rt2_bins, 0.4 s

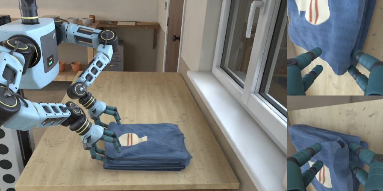R 380 -253 854, 66 3 -75, -75 -1 -67, 47, tips 18 -31 131, 19 31 131, -19 31 131, -19 -31 131. L 371 -54 855, 66 3 -75, -75 -3 -66, 46, tips 19 32 131, 19 -31 131, -19 -31 131, -19 31 131. Base. Camera 450 -1044 1450, 5 91 -41, 100 -4 3

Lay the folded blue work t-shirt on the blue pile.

0 130 128 129 128 128 128 142 128 128 128 128 128 128 128 128 128 128 128 128 129 128 129 128 128 128 143 128 128 128 128 128 128 128 128 128 128 128 128 128 128 128
